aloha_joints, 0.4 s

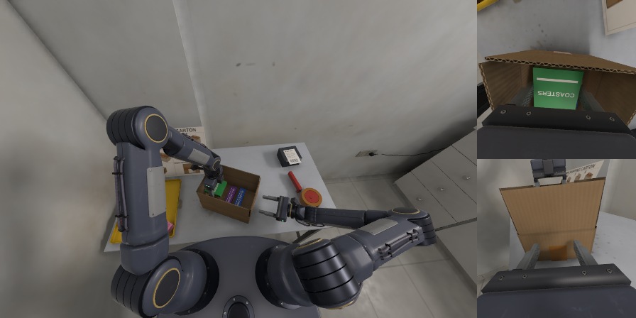R joints 73 78 27 110 35 37 13, 354 -142 90, 36 91 -21, 93 -36 0, 69. L joints -17 52 -6 106 -31 31 109, 438 96 139, 0 0 -100, 93 -37 0, 85. Torso joints 590. Base. Camera 48 -5 867, 61 -2 -79, -4 -100 0
[-0.289, 0.915, -0.097, 1.842, -0.536, 0.533, 1.908, 0.77, 1.268, 1.368, 0.479, 1.914, 0.605, 0.638, 0.228, 0.63, 0.590, 0.000, 0.000, 0.000]

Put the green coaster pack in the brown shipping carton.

[-0.265, 1.135, -0.152, 1.774, -0.601, 0.366, 1.970, 0.73, 1.269, 1.366, 0.480, 1.916, 0.605, 0.638, 0.228, 0.63, 0.590, 0.000, 0.000, 0.000]
